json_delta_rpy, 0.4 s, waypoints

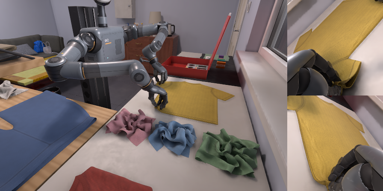R 575 -237 776, 1 1 -100, 63 78 1, 0, tips 18 43 120, 24 57 123, 6 60 123, -13 56 121. L 462 41 776, 0 -1 -100, -99 15 0, 0, tips 17 -45 119, 25 -58 123, 6 -57 122, -13 -57 121. Base. Camera 854 -873 1199, -43 77 -47, 87 49 0

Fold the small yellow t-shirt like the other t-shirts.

{"right": {"position": {"x": 3.2, "y": 2.7, "z": -3.9}, "rotation": {"roll": -0.1, "pitch": 0.4, "yaw": 0.0}, "thumb": {"thumb_x": 3.1, "thumb_y": 25.3, "thumb_z": -12.9}, "index": {"index_x": -1.0, "index_y": -17.0, "index_z": -7.0}, "middle": {"middle_x": 0.0, "middle_y": -10.1, "middle_z": -3.7}, "ring": {"ring_x": 0.0, "ring_y": -2.4, "ring_z": 0.0}}, "left": {"position": {"x": 4.5, "y": 0.1, "z": -4.0}, "rotation": {"roll": 0.2, "pitch": 0.2, "yaw": 0.1}, "thumb": {"thumb_x": 3.7, "thumb_y": -23.5, "thumb_z": -12.0}, "index": {"index_x": -1.0, "index_y": 18.0, "index_z": -6.9}, "middle": {"middle_x": 0.0, "middle_y": 7.0, "middle_z": -2.0}, "ring": {"ring_x": 0.0, "ring_y": 2.2, "ring_z": 0.0}}}
